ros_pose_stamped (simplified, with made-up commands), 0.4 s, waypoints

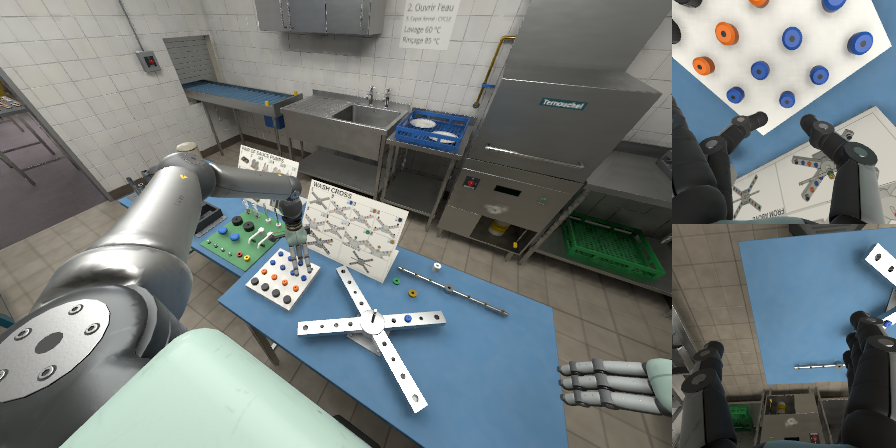R 397 -322 336, 0 0 -100, 0 100 0, 126, tips 0 -75 145, 23 74 147, 0 74 147, -23 74 147. L 538 450 84, -5 -6 -100, 70 71 -8, 34, tips 0 27 145, 23 -103 129, 0 -25 146, -23 -101 131. Base. Head 30 43. Camera 127 42 783, 63 37 -69, 50 -86 0
right_pose: {position: {x: 0.3968, y: -0.3224, z: 0.3356}, orientation: {x: 0.001, y: -1.000, z: 0.001, w: 0.001}}
right_gripper: {position: 0.1261}
right_thumb: {thumb_x: 0.0000, thumb_y: -0.0753, thumb_z: 0.1451}
right_index: {index_x: 0.0230, index_y: 0.0737, index_z: 0.1467}
right_middle: {middle_x: 0.0000, middle_y: 0.0737, middle_z: 0.1467}
right_ring: {ring_x: -0.0230, ring_y: 0.0737, ring_z: 0.1467}
left_pose: {position: {x: 0.5382, y: 0.4501, z: 0.0836}, orientation: {x: -0.378, y: -0.925, z: 0.036, w: 0.012}}
left_gripper: {position: 0.0338}
left_thumb: {thumb_x: 0.0000, thumb_y: 0.0267, thumb_z: 0.1446}
left_index: {index_x: 0.0230, index_y: -0.1026, index_z: 0.1292}
left_middle: {middle_x: 0.0000, middle_y: -0.0249, middle_z: 0.1464}
left_ring: {ring_x: -0.0230, ring_y: -0.1007, ring_z: 0.1310}
base: {forward: 0.0000, left: 0.0000, turn_left: 0.000}
head: {pan: 0.528, tilt: 0.757}

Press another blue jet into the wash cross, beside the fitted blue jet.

right_pose: {position: {x: 0.3967, y: -0.3221, z: 0.3356}, orientation: {x: 0.000, y: -1.000, z: 0.001, w: 0.000}}
right_index: {index_x: 0.0230, index_y: 0.0736, index_z: 0.1468}
right_middle: {middle_x: 0.0000, middle_y: 0.0736, middle_z: 0.1468}
right_ring: {ring_x: -0.0230, ring_y: 0.0736, ring_z: 0.1468}
left_pose: {position: {x: 0.5366, y: 0.4500, z: 0.0720}, orientation: {x: -0.374, y: -0.927, z: 0.038, w: 0.015}}
left_gripper: {position: 0.0313}
left_thumb: {thumb_x: 0.0000, thumb_y: 0.0252, thumb_z: 0.1446}
left_index: {index_x: 0.0230, index_y: -0.1022, index_z: 0.1295}
left_middle: {middle_x: 0.0000, middle_y: -0.0214, middle_z: 0.1459}
left_ring: {ring_x: -0.0230, ring_y: -0.1024, ring_z: 0.1296}
base: {forward: -0.0002, left: -0.0001, turn_left: 0.000}
